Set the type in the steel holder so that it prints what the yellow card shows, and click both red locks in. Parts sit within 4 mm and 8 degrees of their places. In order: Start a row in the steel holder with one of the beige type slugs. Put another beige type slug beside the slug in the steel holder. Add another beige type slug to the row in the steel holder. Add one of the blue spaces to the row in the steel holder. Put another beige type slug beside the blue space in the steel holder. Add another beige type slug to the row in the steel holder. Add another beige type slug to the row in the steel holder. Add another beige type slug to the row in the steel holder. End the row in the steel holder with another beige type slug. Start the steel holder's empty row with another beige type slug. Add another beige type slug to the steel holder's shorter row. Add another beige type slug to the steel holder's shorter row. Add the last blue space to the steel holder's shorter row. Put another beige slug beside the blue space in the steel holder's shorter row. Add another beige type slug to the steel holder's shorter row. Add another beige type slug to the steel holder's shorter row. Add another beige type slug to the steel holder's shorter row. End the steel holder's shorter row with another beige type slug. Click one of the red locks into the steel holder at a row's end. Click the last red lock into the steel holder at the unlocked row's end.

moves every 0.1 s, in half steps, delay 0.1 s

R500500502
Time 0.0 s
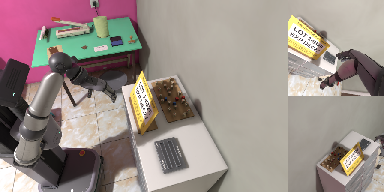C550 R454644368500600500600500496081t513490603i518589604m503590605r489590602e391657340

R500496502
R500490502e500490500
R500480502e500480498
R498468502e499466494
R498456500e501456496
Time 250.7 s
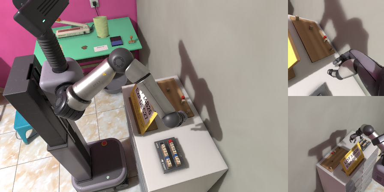C550 R535700377489599513574500567011t513523605i513555605m505536563r492534556e475611383

R544492647477410462500e503508508
R545500647481410459500e513522509
R544510645486410457500e521542514
R544520643492410456500e528560522
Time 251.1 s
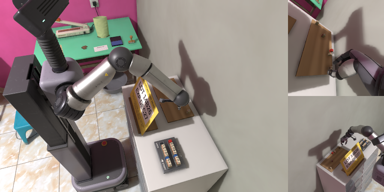C550 R543699400507600498532500595011t513522605i513556605m505536563r492534556e475612385

R539532631499418460500
R534540614501428464500
R525544588504444472500
R519546565504458478500
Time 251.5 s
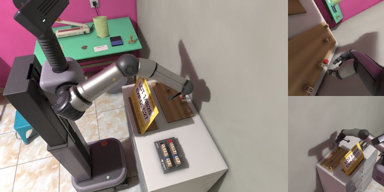C550 R550705421529596504486500599011t513522605i513556605m505536563r492534556e480623388

R512542541505472486500
R506536526503482492500
R501526514
R499518508
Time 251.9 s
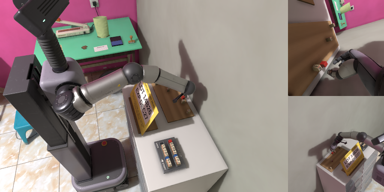C550 R553711428535593511470500596011t513522605i513556605m505536563r492534556e484633389

R498512502500498498500
hold
R498502500
hold
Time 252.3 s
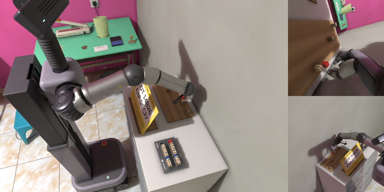C550 R553714429535593511469500595011t513522605i513556605m505536563r492534556e484636389

hold
R498502504
R499506506500498500500
R499512508
R497516508
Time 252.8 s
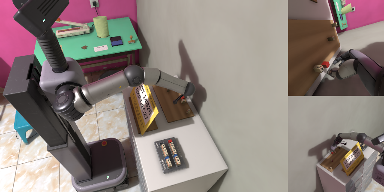C550 R553714429535593512469500595011t513522605i513556605m505536563r492534556e485637389

R499518506
R496520504
R498520502
R498516502
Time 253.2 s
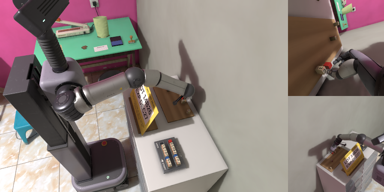C550 R553718430535593512468500595011t513522605i513556605m505536563r492534556e485639389

R498514502
R498510500t500505500i500497500
Rt500506500i500496500
R498500500t500506500i500496500
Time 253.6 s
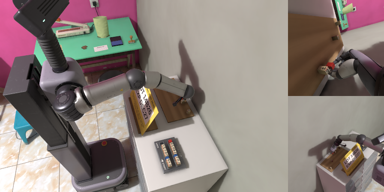C550 R553720430535593512468500595009t513524605i513555605m505536563r492534556e486642389

Rt500506500i500496500
Rt500502499i500499499
Rt501506498i501494498m500500499r500500499
Rt501510496i502490497m500500497r500500497
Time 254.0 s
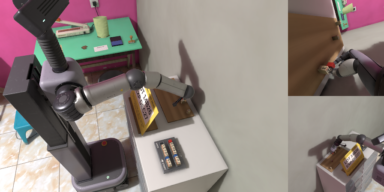C550 R553720430535593512468500595005t513527605i513553605m505536563r492534556e486642389

hold
Rm500500497
Rm500500497r500500498e505498488
R498498500500498500500r500500498e511498469
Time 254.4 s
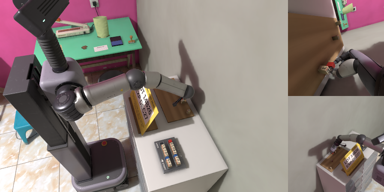C550 R553720430535593512468500595003t513528604i513552605m506536559r492534553e486642389

R498498500m500500497r500500498e516498452
Re516500448
Rm500500497r500500498e516504448
Re514508451
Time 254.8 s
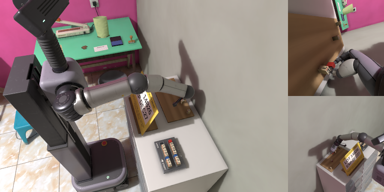C550 R553720430535593512468500595003t513529604i513552605m506536556r492534551e488642383

Re512512451
Rm500501498r500501498e512518453
Re510522453
Re506522455
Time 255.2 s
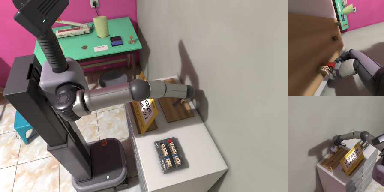C550 R553720430535593512467500595004t513528604i513552605m506537554r492534548e490643375

Re507524463
Rr500501499e505528463
Re503530466
Re503534466
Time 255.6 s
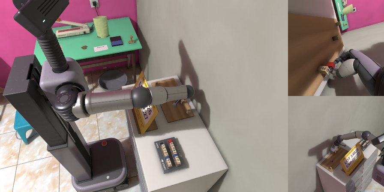C550 R553720430535593512467500595004t513529604i513552605m506537553r492535547e491647368

hold
hold
R498498502
hold
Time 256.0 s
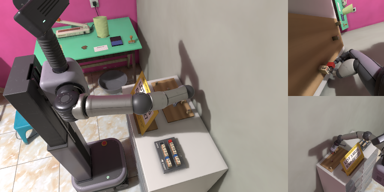C550 R553720430535593512468500595004t513529604i513552605m506537553r492536547e492651364

R498496502
R498488500
R498476500
R498458500e502504472
R498442498500504498500
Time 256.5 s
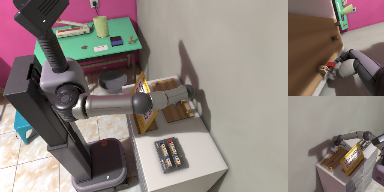C550 R553719430535593512467500595004t513529604i513552605m506537553r492536547e492651364

R501430484500526498500e498496432
R503422468500550498500e493478416
R504428453500572498500t502508498
R501440446502586498500
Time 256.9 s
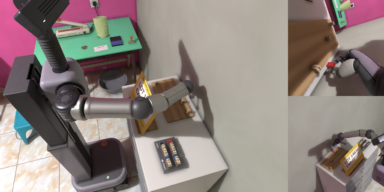C550 R553710428536593507478501598004t513529604i513552605m506537553r492536547e491649355

R497458446502590500500
R494472450502586502500
R494478450502582502500e464368551
R496480448502582500500e460382574
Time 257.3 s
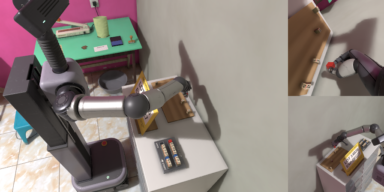C550 R554702419537593490525501597004t514528604i514552605m506537553r492536547e488632350

R496480448502584500500e457400584
R495482446502588500500e459424582
R493482442500598500500e466446571
R493484438500606498500e475466558
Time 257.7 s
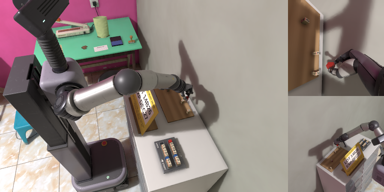C550 R553700410528593475565501576004t514528604i514552605m506537553r492536547e481615362

R489484437500612498500e484482552
R484488435500616498500e492496545
R480490435500616500500e498508542
R478494436500618500500e505520536
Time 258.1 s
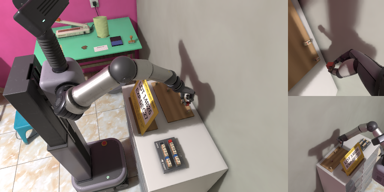C550 R551697399510593464597500526004t514528604i514552605m506537553r492536547e478610370

R475496438500616502500e513528531
R473498438500616502500e518534523
R469500438500616502500e521540516
R467500439498616502500e525546508
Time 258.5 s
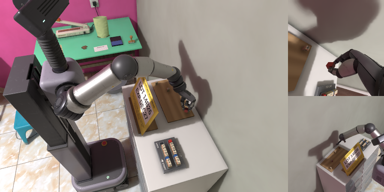C550 R547696388487593466593500462004t514528604i514552605m506537553r492536547e479614375

R463502439498616502500e526548500
R461502439500616502500e527548490
R459504439500614502500e526546480
R457506439500614502500e524542470
